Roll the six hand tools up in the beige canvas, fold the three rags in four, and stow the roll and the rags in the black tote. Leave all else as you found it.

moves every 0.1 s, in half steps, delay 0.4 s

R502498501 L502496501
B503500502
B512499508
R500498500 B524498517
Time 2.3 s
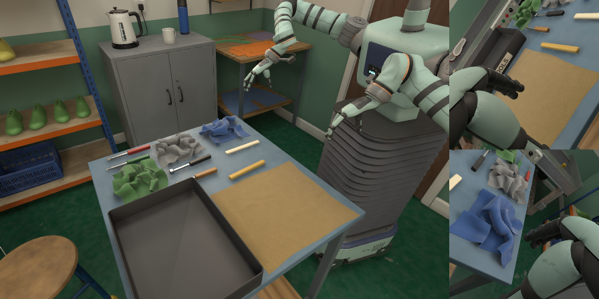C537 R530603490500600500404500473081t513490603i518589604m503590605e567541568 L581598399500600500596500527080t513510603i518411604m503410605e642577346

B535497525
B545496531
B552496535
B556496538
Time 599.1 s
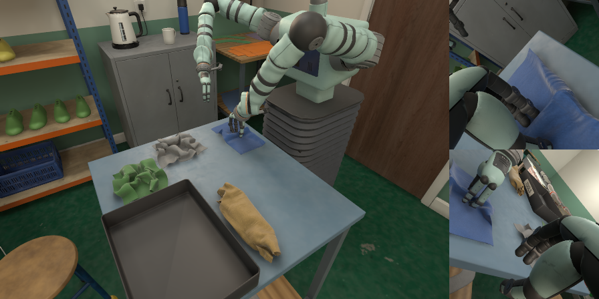C537 R476620501501597474503474404031t513518604i518561605m503561605e482537591 L507639465499600502553502415021t512492604i518459605m503458605e550535420

Lt504468489i497517490m501509496
Li497519488m501509496
Lt503470488
L503502499
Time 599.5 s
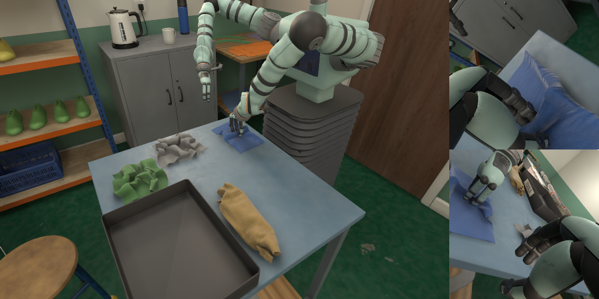C537 R476620501501597474503474404031t513518604i518561605m503561605e482537591 L507639464499600502553502415005t512482603i517464603m504463603e549535420

Lt503469488
Lt503469487
hold
hold
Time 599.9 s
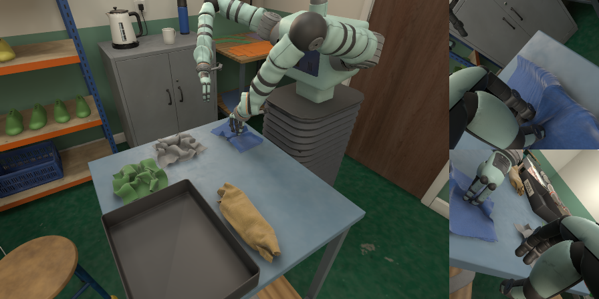C537 R476620501501597474503474404031t513518604i518561605m503561605e482537591 L507639465499600502553502415001t513477603i518463604m504465603e550535420

hold
hold
hold
hold
L503502499
hold
L503500499
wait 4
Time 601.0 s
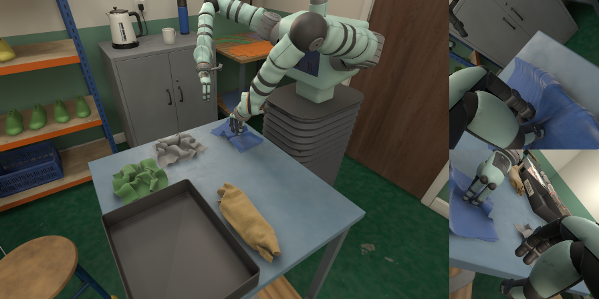C537 R476620501501597474503474404031t513518604i518561605m503561605e482537591 L507639465499600502553502415000t514476603i518462604m504465604e550535419

L502492497
L502482497498500499500
L501470498
L502462497
L503458495498500499500
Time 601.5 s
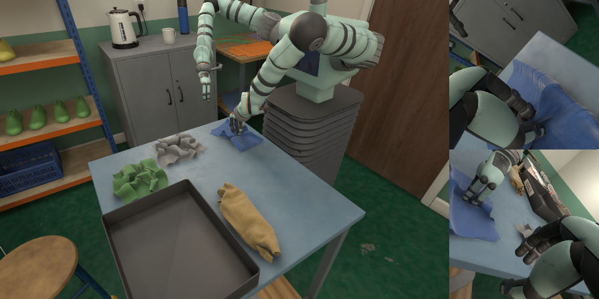C537 R476620501501597474503474404031t513518604i518561605m503561605e482537591 L507639465499600502553502415000t515476603i518462604m504464604e550535419

L501456494
L500454493
L500456488500498500500e514468511
L500458486500496500500t502470487m501509494e518472502
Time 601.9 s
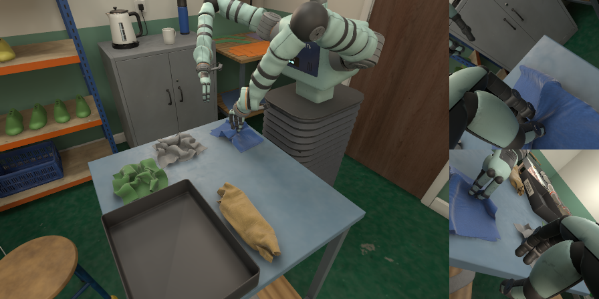C537 R476620501501597474503474404031t513518604i518561605m503561605e483537591 L507634464500600501553501415000t515475603i518462604m504464604e550528423

L499458483500496500500e519474500
L499456483500496500500e519472503
L499458483500496500500e518474504
L498456485500494500500e519476503
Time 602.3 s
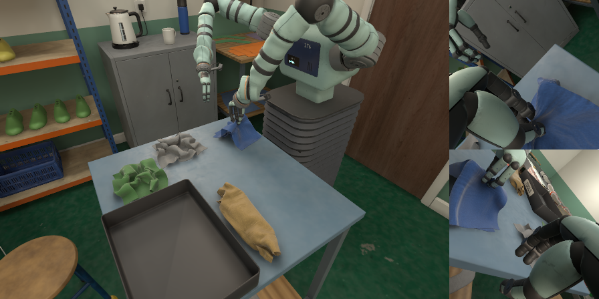C537 R476620501501597474503474404031t513518604i518561605m503561605e482537591 L506624462500600501554500416000t515475603i518462604m504464604e553519427

L498458485e519480500
L499460483498496499500e519480500
L501464484500496500500e517484499
L500472488500496500500e513488499
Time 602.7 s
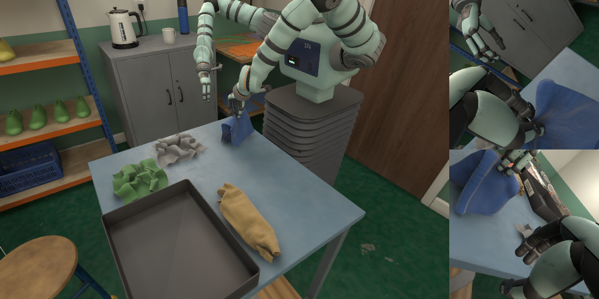C537 R476620501501597474503474404031t513518604i518561605m503561605e483537591 L505614458500600501557501418000t515475603i518462604m504464604e560511427

L500480493e507496497
Le503498499
L503494499
L503496499
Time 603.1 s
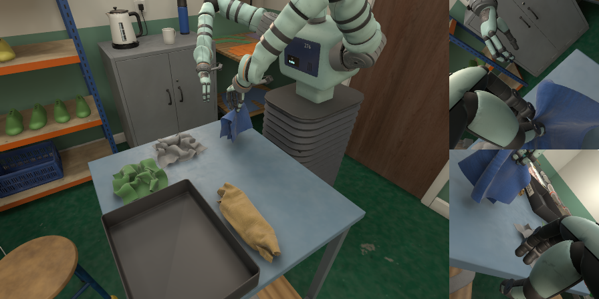C537 R476620501501597474503474404031t513518604i518561605m503561605e483537591 L505607455500600500559500419000t515475603i518462604m504464604e563508427

hold
hold
hold
hold
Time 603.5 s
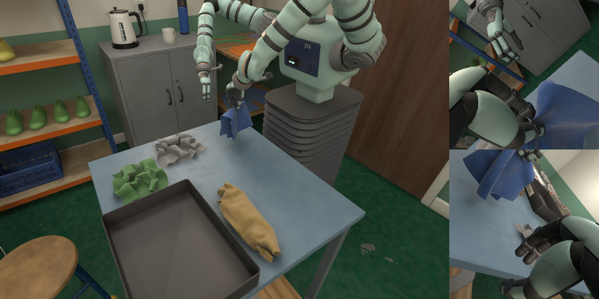C537 R476620501501597474503474403031t513518604i518561605m503561605e483538591 L504604454500600500560500420000t515475603i518462604m504464604e565507427

hold
hold
hold
hold
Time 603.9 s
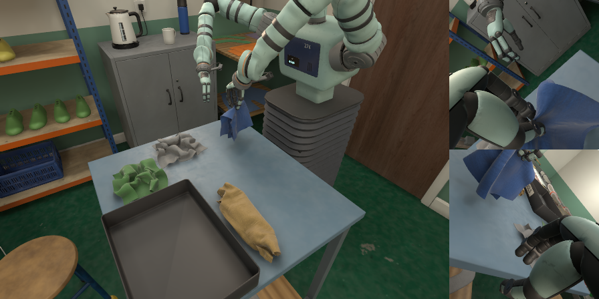C537 R476620501501597474503474404031t513518604i518561605m503561605e483537591 L504604454500600500560500420000t515475603i518462604m504464604e565506427

hold
hold
hold
hold
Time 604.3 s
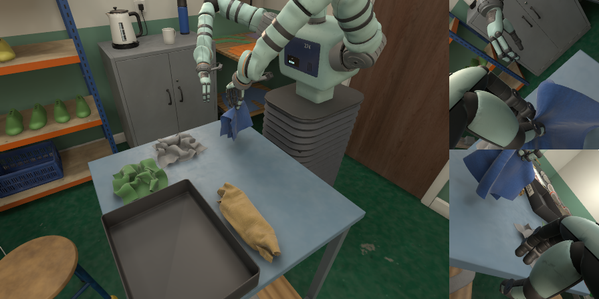C537 R476620501501597474503474403031t513518604i518561605m503561605e483537591 L504604454500600500560500420000t515475603i518462604m504464604e565507427

hold
L504500490501498503500
L507500478502498504500
L510502466505496503500e518520452
L513504456507494504500e528528437
L516508449509496508500e533536433
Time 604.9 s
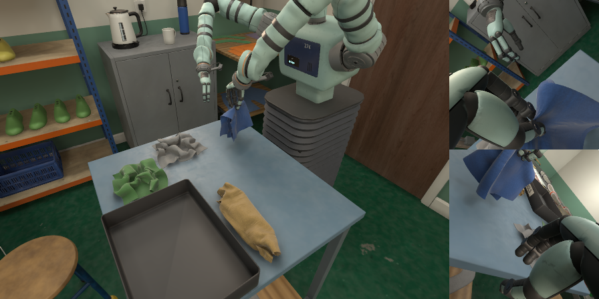C537 R476620501501597474503474404031t513518604i518561605m503561605e483537591 L504605453500600500561500420000t515475603i518462604m504464604e565507425

L517512450509496508500e537540434
L521516452511494509500e539548435
L524520454512496510500e542552437
L527526458512498510500
